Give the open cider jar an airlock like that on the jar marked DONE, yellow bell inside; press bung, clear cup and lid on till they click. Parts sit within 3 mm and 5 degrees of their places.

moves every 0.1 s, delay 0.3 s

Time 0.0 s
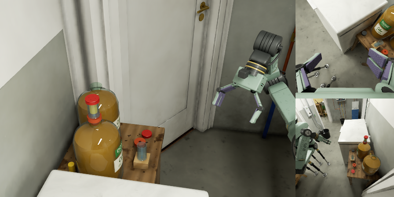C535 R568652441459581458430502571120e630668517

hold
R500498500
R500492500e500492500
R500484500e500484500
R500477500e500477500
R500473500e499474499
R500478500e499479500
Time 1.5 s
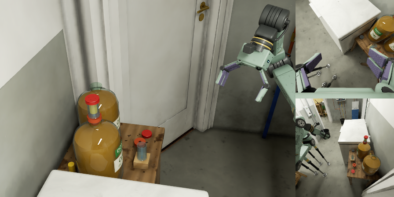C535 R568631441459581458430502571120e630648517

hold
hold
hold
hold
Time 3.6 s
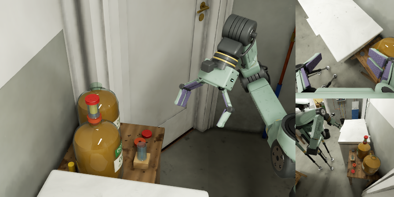C535 R531627405459581458430502571120e595643484

B522530500
B519525500
B515520500
B511515500
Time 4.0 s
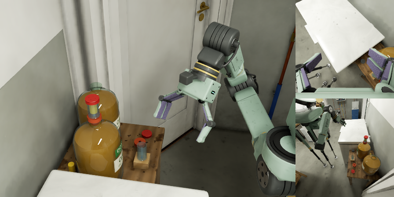C535 R517627392459581458430502572120e580643470

B507510500
B504505500
hold
hold
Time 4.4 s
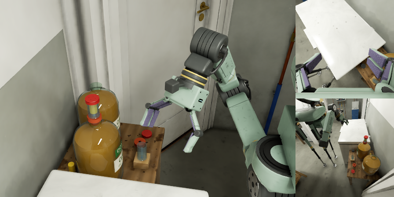C535 R509627385459581458430502572120e571643461

hold
hold
hold
R499506507500502500460
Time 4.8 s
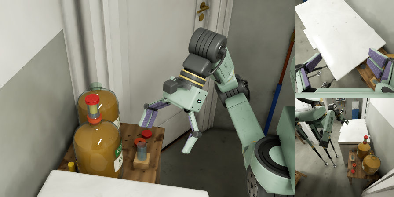C535 R509627384459581458430502572120e570643460

R497513516500504500460
R496521526500506500460
R494527534500509500460
R493530539500512500464
R493530541501514500500e543519498
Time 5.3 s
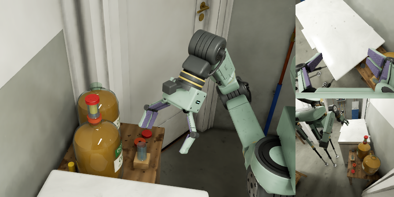C535 R508630388458581459432502574114e572646461

R494529542501515500500e543513495
R494529544501517499500
R493528543501517500500
R493528543501518500500
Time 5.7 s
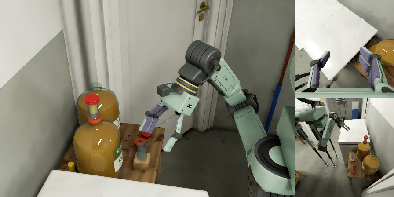C535 R505643404452581467446502584079e585659461

R494526542501519500500
R493525542501519500500
R493524540501518500500
R494524540501518499500
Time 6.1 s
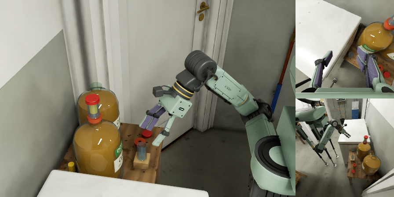C535 R502655423445581480468502595070e597668458

R494524540501518499500
R493525540501518500500
R493526541501519500500
R494527541501519500500
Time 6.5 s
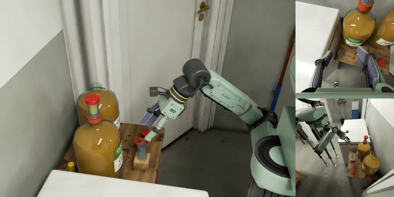C535 R500667441443582496496502600070e603675455

R494529541501518500500
R493532541501518500500
R494533540501517500500
R494534538501515500500
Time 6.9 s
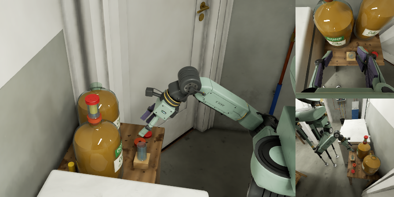C535 R497678459444582512523501597070e605680452

R494537537501514500500
R494541534501513500500
R495540528501511500500
R496539523501508500500
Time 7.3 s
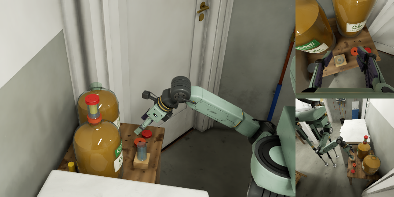C535 R495693476449582525546501589070e605686450

R498532515
R499522507
R499511502
hold
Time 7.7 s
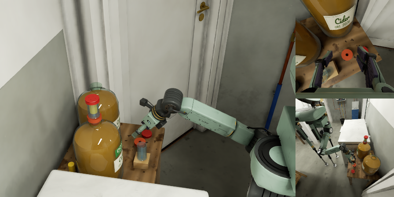C535 R493711489454582533559500581070e603694448

hold
hold
hold
R500505500500501500496
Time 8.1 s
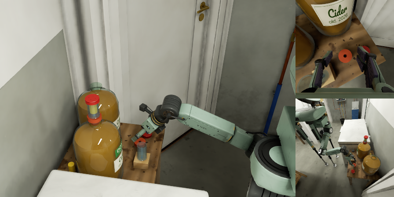C535 R493717491454582534560500580070e603697446

R501512500
R501518501
R500521501
R500517500
R500512499500500500460
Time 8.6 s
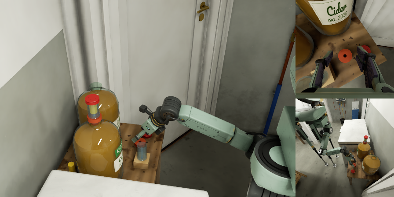C535 R493719491454582535560500580066e603698445

R500506500500500500460
R500503500500500500460
R500501500500500500460
R500500500500500500460
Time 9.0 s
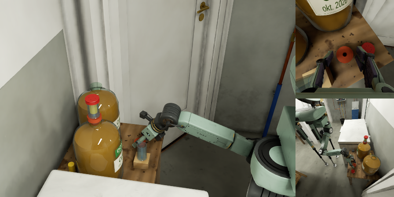C535 R493727491454582535560500580063e604702443

R500500500500500500490
R500500500500500500490
R500500500500500500490
R500500500500500500490
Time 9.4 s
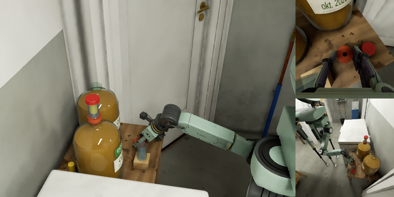C535 R493727491454582535560500580045e604702442

R500500500500500500490
R500500500500500500490
hold
hold
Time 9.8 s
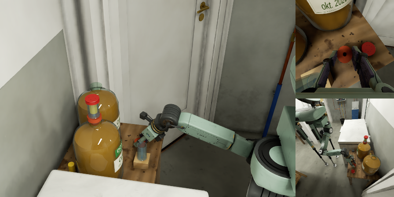C535 R493727491454582535560500580042e604702443

R500492500
R499481500
R497468500
R493458500500501500500
R491451501500502500500
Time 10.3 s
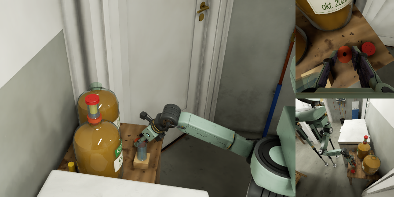C535 R493726491454582535560500580041e604701443

R490451501499502500500
R488450501500502500500
R487450501500503500500
R486452502500504500500
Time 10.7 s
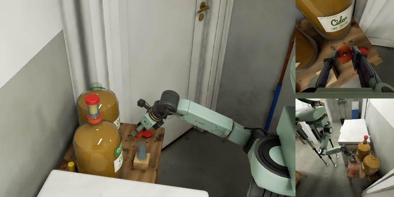C535 R490709491455582535562500579041e600692449

R485450502500504501500
R484451502500503501500
R482453502500503500500e472469508
R479454502501504500500
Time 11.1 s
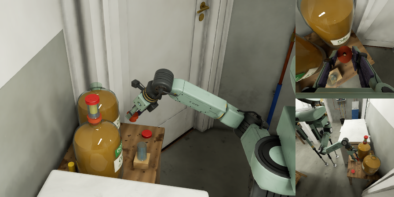C535 R485687492457582537565500576041e591678457

R476454503501504500500
R473459505500503500500
R468464506500503501500
R464477509
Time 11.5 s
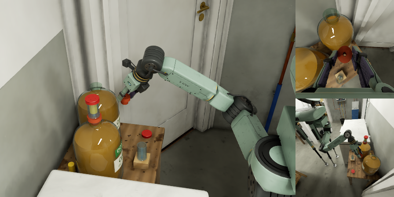C535 R477666493459582539569501572041e579663461

R463489511
R471498512501501500500
R481502511
R491503507
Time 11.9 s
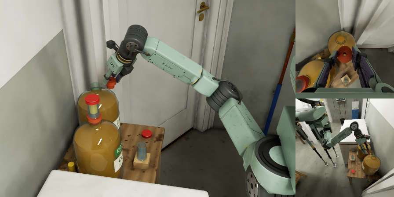C535 R463651496460583540572501569041e563649460

R498502503501500501500
hold
hold
R496501505
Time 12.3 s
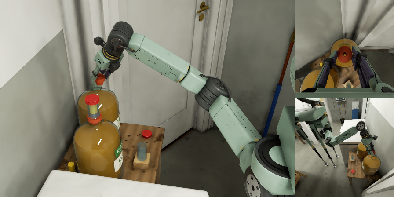C535 R454650500461583541573501569041e554645458

R491502509
R489504511
R490507511
R493509507
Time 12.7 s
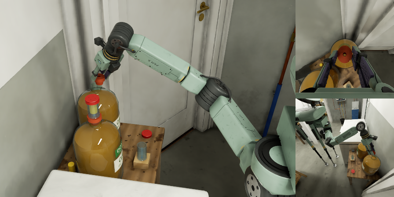C535 R453651501460582541573501569041e554645458

R497511503
R499512501
R500513501500500500490
R500513500500500500490
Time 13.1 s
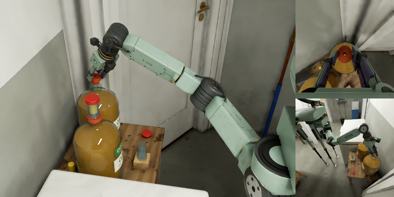C535 R449653505460582541573501569041e550645457

R500512500500500500490
R500512500500500500490
R500513500500500500490
R500516500
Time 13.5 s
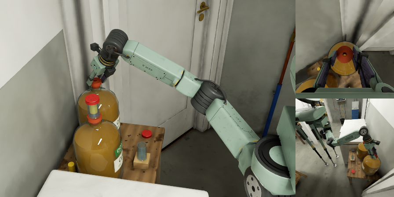C535 R449659505460582541573501569045e551649457

R500517500
R500512501
R500506501
R500501501
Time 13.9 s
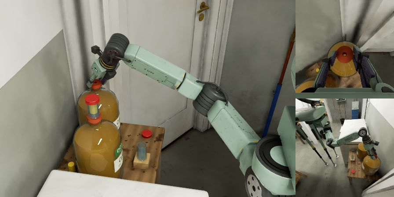C535 R449661505459580543573500569047e552651458

R500498500
hold
R500497500
hold
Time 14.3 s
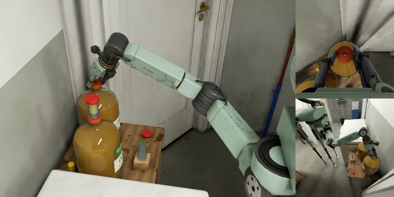C535 R449661505460581542573500569047e552650458

hold
R500498500500500500513
hold
hold
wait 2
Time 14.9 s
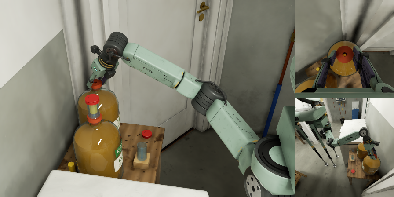C535 R449660505460582542573500569048e551649457

hold
R503498497500500500508
R509495491
R518494483
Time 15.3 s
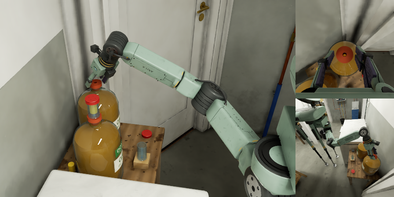C535 R449660505460582541573500569061e551649457

R527497475
R534504471e531517507
R536511469499501499500
R536517469498501499491
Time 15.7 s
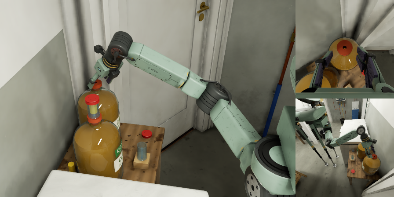C535 R454658500460582542573500569068e556650459

R535521470499501499500
R535525471499501499500
R533527472e533517498
R532529473498501499500e536510497
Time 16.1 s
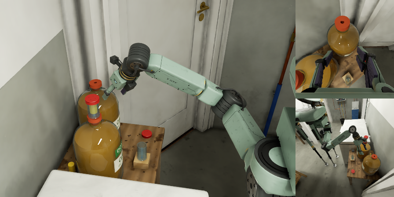C535 R470663486461582542573500568069e570658461

R532532474498502498500
R530535475
R528537477499501499500
R526538479499501499500
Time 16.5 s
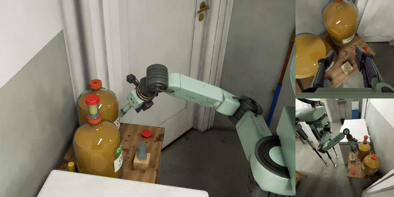C535 R485676474462582543575500566059e586666460

R522538482
R516535487
R508525494
R503515498
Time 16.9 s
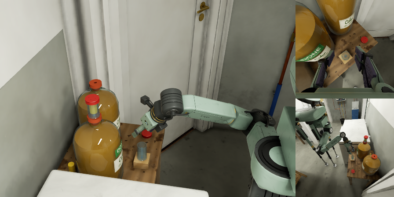C535 R496692464463583543576500565060e598677456

hold
hold
R500500500
hold
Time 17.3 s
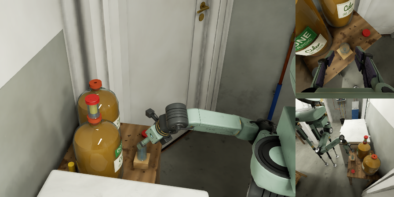C535 R500701461464583542576500565060e604684451

R499504501500500500496
R497510503
R495516506
R493522507500501500500
R492525508
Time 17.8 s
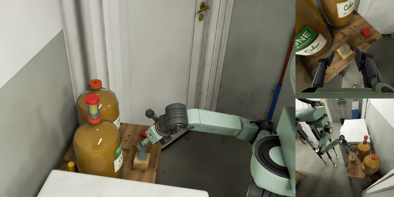C535 R500702461464583542576500565060e604685451

R492525508
R494523507
R496517505
R497509504500500500460
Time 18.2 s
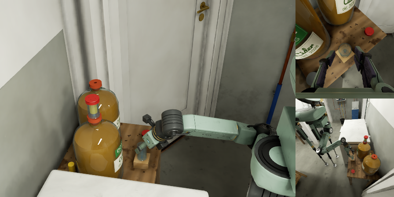C535 R497711464464583542576500565056e604688450

R499505502500500500460
R500502500500500500460
R500500500500500500460
R500499500500500500460
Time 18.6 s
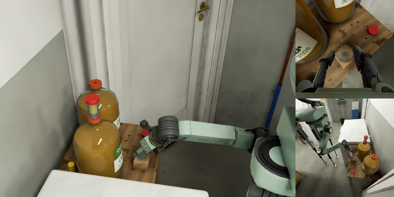C535 R495719467464583542576500565055e603691449

hold
R500500500
hold
hold
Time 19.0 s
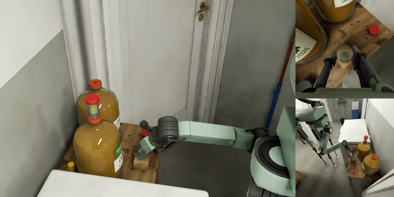C535 R495719467464583542576500565039e603692449

R500490500
R500479500
R499467500
R497457502
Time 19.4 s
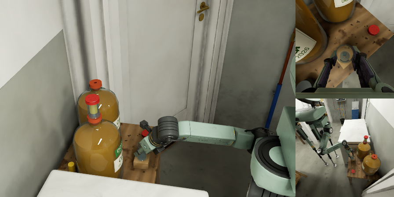C535 R495719467464583542576500565038e603692449

R492452507
R486452511
R481452514500499500500
R480453515
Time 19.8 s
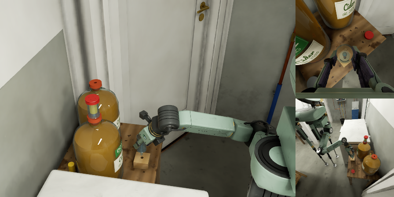C535 R494705467464583542576500565038e600685453

R479455516500499501500
R478455517500498501500
R477457518
R475457519501499500500
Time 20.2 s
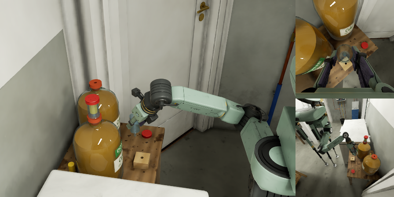C535 R487684473464584542576500565038e590671459

R474460520501499500500
R473460522501498501500
R472463522
R471465524501499501500
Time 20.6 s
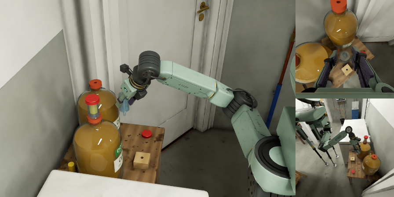C535 R476665481463584540574500567038e578657461

R469469525
R470474525
R476483521
R484491516
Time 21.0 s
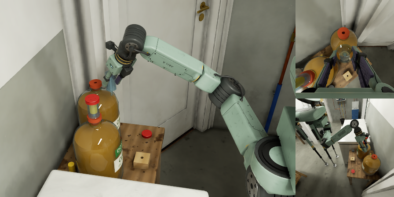C535 R464648491462584539573501569038e564643460

R493497509
hold
hold
hold
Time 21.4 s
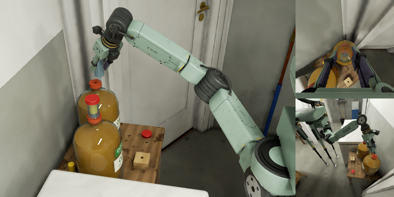C535 R454639500462584539573501569038e552635456

hold
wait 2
R500501501
hold
hold
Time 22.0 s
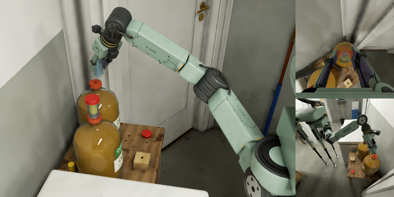C535 R453639501462583540573500569038e552635456

hold
R495500504
R491502509
R489504510
R490506509
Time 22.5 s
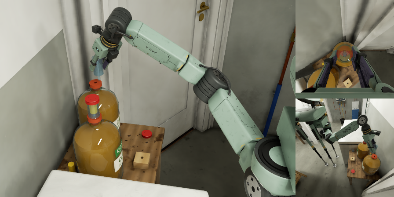C535 R453640501462583540573500569038e552635456

R493509507
R496511504
R499512501
R500514500
